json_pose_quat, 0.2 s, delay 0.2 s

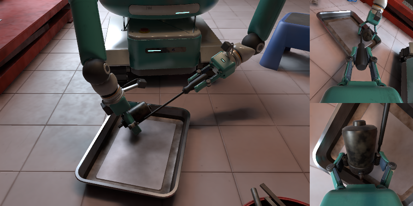R 549 -144 31, -13 37 -92, 94 34 0, 85. L 511 68 148, 31 -85 -42, -84 -45 30, 22. Camera 1184 -122 566, -81 7 -58, 9 100 0
{"right": {"position": [0.549, -0.144, 0.031], "rotation": [0.163, -0.563, -0.802, -0.116], "gripper": 0.085}, "left": {"position": [0.511, 0.068, 0.148], "rotation": [0.378, 0.761, -0.362, 0.384], "gripper": 0.022}}

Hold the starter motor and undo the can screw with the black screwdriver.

{"right": {"position": [0.549, -0.144, 0.033], "rotation": [0.164, -0.563, -0.802, -0.117], "gripper": 0.075}, "left": {"position": [0.510, 0.067, 0.149], "rotation": [0.171, 0.526, -0.658, 0.510], "gripper": 0.000}}
